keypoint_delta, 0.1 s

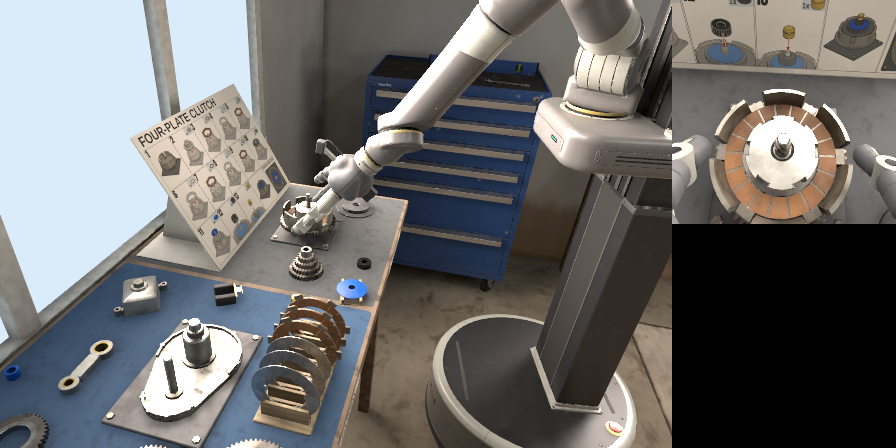R -39 517 932, -64 75 17, 26 0 97, 127, tips 0 -77 176, 30 120 161, 0 73 178, -30 120 161. Camera 570, 2 51 86, 100 -4 0

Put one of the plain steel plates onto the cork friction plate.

R500500500501500504499500496t500501500i500504496m500500500r500504496
